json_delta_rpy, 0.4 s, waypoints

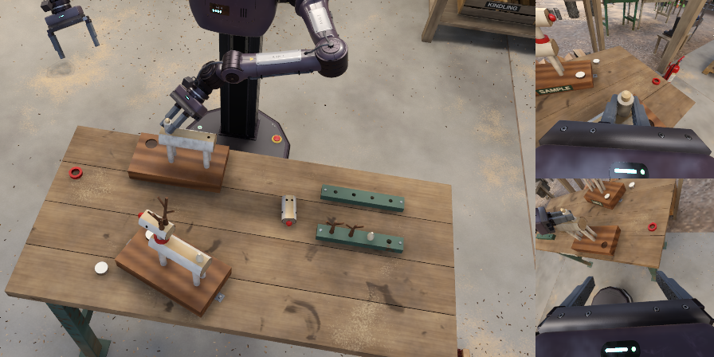R 318 -457 261, 52 44 -73, 32 -89 -31, 110. L 532 -120 210, 66 -56 -50, -65 -76 0, 23. Base. Camera 1550 259 1547, -55 -3 -83, -15 99 6

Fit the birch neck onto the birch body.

{"right": {"position": {"x": 0.1, "y": 0.5, "z": 0.2}, "rotation": {"roll": -0.1, "pitch": 0.0, "yaw": 0.0}}, "left": {"position": {"x": -0.5, "y": 0.3, "z": -1.4}, "rotation": {"roll": 0.1, "pitch": -0.5, "yaw": -0.1}, "grip": 0.37}, "base": {"forward": 0.1, "left": 0.4, "turn_left": 0.0}}
